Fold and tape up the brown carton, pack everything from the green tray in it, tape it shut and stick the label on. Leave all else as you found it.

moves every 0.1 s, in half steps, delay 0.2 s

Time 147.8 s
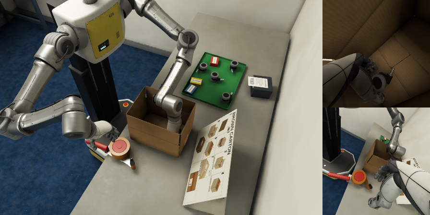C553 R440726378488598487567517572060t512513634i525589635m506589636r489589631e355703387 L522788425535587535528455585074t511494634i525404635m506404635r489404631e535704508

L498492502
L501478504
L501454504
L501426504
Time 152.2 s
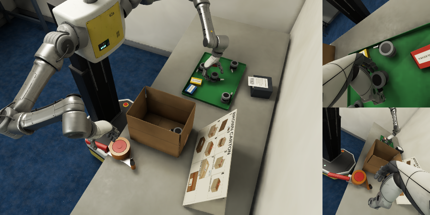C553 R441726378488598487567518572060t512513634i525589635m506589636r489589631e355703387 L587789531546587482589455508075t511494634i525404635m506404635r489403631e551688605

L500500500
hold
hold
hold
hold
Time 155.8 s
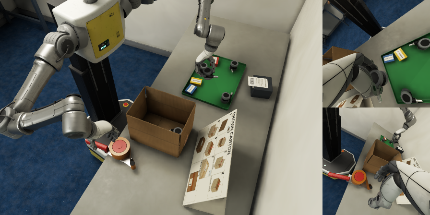C553 R440726378488598487567518572060t512513634i525589635m506589636r489589631e355702387 L565745493542587473589455491035t515474634i525424635m507423635r489428631e558673585

L438452402498518500500t501480495e502486400
L436454403498516500500t501480495m499508497e496484391
L436458403500516500500t501480495e490488388
Re508506498 L433464401498516500500t501480495i499509499e482490389
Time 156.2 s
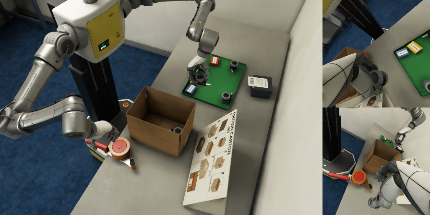C553 R440726378488598487567518572060t512513634i525589635m506589636r489589631e354702387 L552734470538587468587455479035t515474634i525424635m507423635r489428631e560671564

L431468402498516500500t502480495e474488389
L431472402498514500500t502480495
L429476402498514498500t502480495
L427488402498512498500t502480495
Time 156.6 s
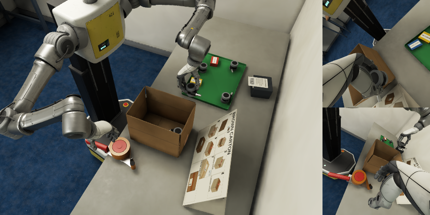C553 R440726378488598487567517572060t512513634i525589635m506589636r489589631e355704387 L537727448533587464584455469035t515474634i525424635m506423635r489428631e556668539

L426500405498508500500t502480495e446504393
L428516406498506500500t502480495e436508396
L432526414t502480495
L457522449t502480495i499508499
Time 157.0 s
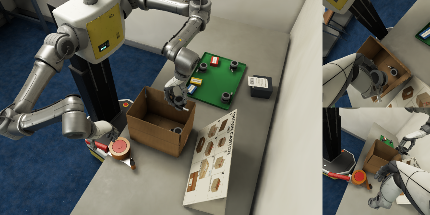C553 R440726378488598487567518572060t512513634i525589635m506589636r489589631e355703387 L521724425530587461581455461035t515474634i525424635m506423635r489428631e546667515

L487502486t502480495
Lt502480495
Lt502480495
Lt502480495
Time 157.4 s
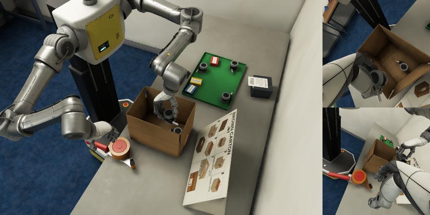C553 R440726377488598487567517572060t512513634i525589635m506589636r489589631e355704387 L511728412530587461580455460035t515474634i525424635m506423635r489428631e537669503

Lt502480495
L500522502t502480495
L501566504t502480495
L501596506t502480495
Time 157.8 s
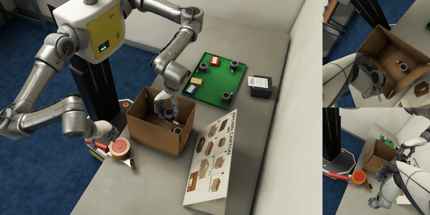C553 R440726378488598487567517572060t512513634i525589635m506589636r489589631e355704387 L512728413529587460580455461035t515474634i525424635m506423635r489428631e537670503

L501604506t502480495e493560495
L499604504t502480495e488558492
L497602505t502480495e487562495
L497600505t502480495e482564489
